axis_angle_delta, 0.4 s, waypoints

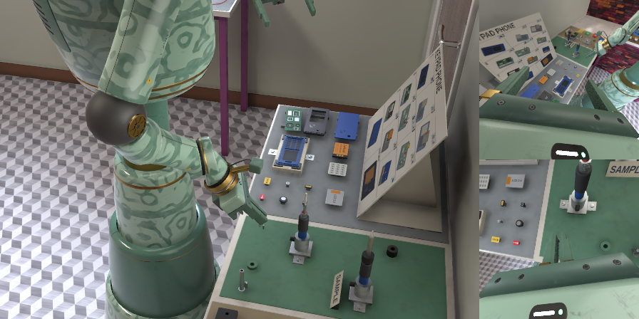R 151 -257 53, 56 -21 -80, -36 -93 0, 5. L 428 120 306, -14 -90 -41, -97 21 -13, 110. Base. Camera -324 -1104 952, 36 71 -61, 89 -45 0

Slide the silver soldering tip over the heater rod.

right position: 2.5 -3.5 10.4; rotation: -0.04 -0.10 -0.99 4.6; gripper: 0.0
left position: 0.0 0.0 0.0
base: 0.0 0.0 0.0
